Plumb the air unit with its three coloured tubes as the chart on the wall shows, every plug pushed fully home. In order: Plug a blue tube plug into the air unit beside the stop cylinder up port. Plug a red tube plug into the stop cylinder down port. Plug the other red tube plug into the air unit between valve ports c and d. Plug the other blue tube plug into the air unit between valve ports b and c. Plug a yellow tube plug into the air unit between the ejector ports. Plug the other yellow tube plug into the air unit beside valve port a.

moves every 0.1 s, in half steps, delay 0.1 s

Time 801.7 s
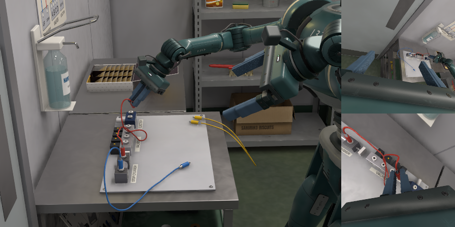C522 R467659661436576489439459568011e559620712 L526583485425552541523463590110e610615466

R483510538445516521500
R482520529444514519500
R483526522445510516500
R486534515454506513500
R488540512467504507500
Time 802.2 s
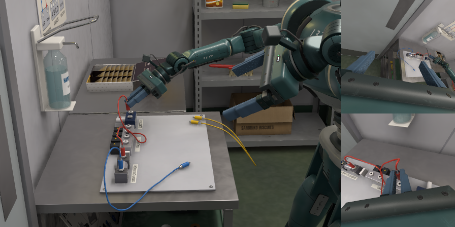C522 R462664670422551464454491588011e572624719 L526583485425552541523463590110e610615466

R491542505484502505500
R495536503
R500522500500500500500
R500508500
hold
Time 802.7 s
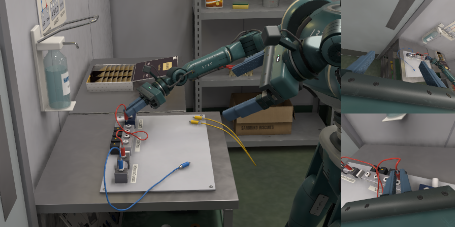C522 R461672671420545460455500589011e573628717 L526583485425552541523463590110e610615466

hold
R507506492498500501500
R512510484498500504500
R506510487
R501510495
R500510500
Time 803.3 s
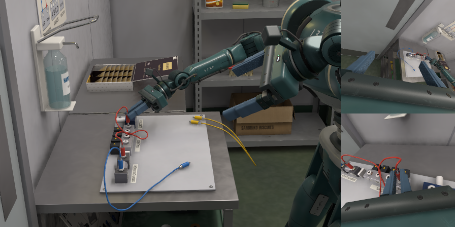C522 R462674668419543460455500589011e573630717 L526583485425552541523463590110e610615466

R500512500
R500518500
R500524500501500497500
R500530500501500495500
R500534500503500494500
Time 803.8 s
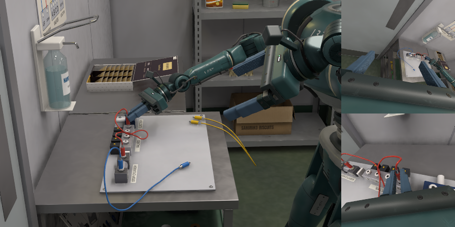C522 R462676668419542460455500590011e573630716 L526583484425552541523463590110e610615466

R503538501504500491500
R504540502
hold
hold
R505534501501500497500
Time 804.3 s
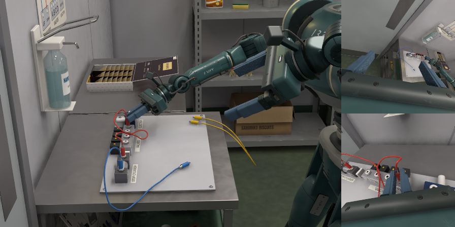C522 R462676668418542460456500590011e572630716 L527583484425552541523463590110e610616466

R504526500498500504500e505510497
R503518498495498507500e521542485
R503510498494498510500e536572470
R504504500494500513500e538574462
R504506502495500507500
